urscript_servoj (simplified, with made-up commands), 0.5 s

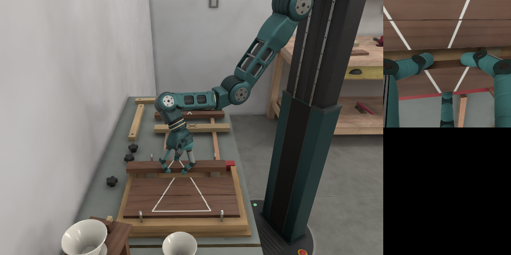R joints 6 29 69 34 -112 57, 535 13 78, 16 1 -99, 54 -84 7, 51, tips 0 -31 151, 27 16 151, -35 20 153. Torso joints 811. Base. Camera 867 758 739, -40 -76 -52, -88 47 -1
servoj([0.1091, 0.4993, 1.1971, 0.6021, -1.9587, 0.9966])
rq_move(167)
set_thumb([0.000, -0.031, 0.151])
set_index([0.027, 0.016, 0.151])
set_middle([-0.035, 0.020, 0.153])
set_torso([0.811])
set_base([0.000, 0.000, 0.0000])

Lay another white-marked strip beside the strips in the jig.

servoj([0.1021, 0.4245, 1.2453, 0.5859, -1.9405, 1.0025])
rq_move(192)
set_thumb([-0.001, -0.022, 0.148])
set_index([0.011, 0.016, 0.146])
set_middle([-0.011, 0.007, 0.144])
set_base([0.000, 0.000, 0.0001])
